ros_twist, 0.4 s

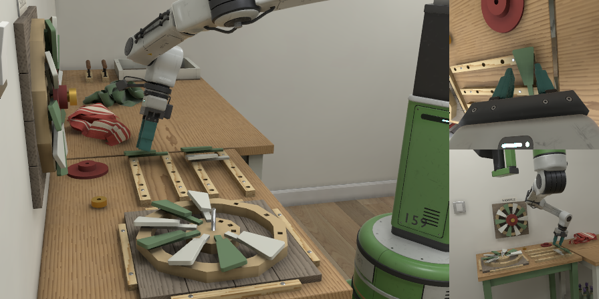R 605 -512 45, 37 2 -93, -56 -79 -24, 44. Base. Camera 1448 436 483, -73 -60 -33, -64 77 2

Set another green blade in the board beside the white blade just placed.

twist: {linear: {x: 0.000, y: 0.000, z: -0.040}, angular: {x: 0.00, y: 0.00, z: 0.01}}
gripper: {position: 0.010}
cmd_vel: {linear: {x: 0.000, y: 0.000}, angular: {z: 0.000}}
